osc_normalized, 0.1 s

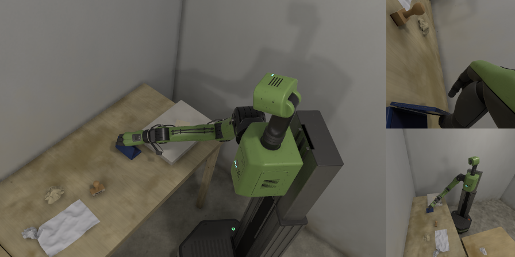R 542 -404 82, 45 -49 -75, 89 30 34, 22, tips 15 21 124, 16 73 125, 6 44 75, -10 40 66. Camera 498 703 1498, -16 -64 -75, -99 12 12

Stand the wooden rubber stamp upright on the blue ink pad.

[0.055, 0.048, -0.004, 0.027, -0.007, -0.012, 0.54, 0.000, 0.000, 0.000, 0.000, 0.000, 0.000, 0.000, 0.000, 0.000, 0.000, 0.000, 0.000]
